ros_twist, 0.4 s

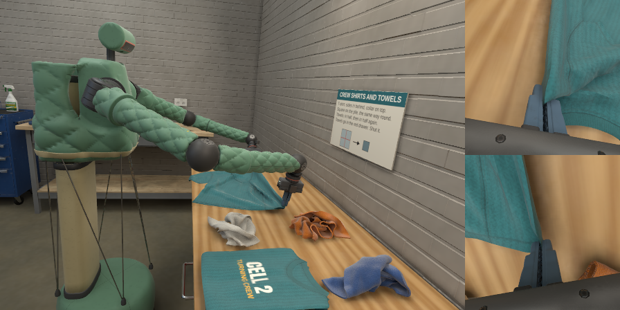R 912 -316 853, -14 9 -99, 99 -1 -14, 2. L 906 323 859, -2 -73 -68, -100 1 2, 2. Base. Camera 443 -1503 1387, 16 96 -24, 99 -15 7

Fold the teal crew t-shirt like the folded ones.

right_twist: {linear: {x: 0.091, y: 0.001, z: -0.026}, angular: {x: -0.07, y: 0.00, z: 0.02}}
right_gripper: {position: 0.000}
left_twist: {linear: {x: 0.086, y: -0.001, z: -0.024}, angular: {x: 0.03, y: -0.05, z: -0.01}}
left_gripper: {position: 0.000}
cmd_vel: {linear: {x: 0.000, y: 0.000}, angular: {z: 0.000}}
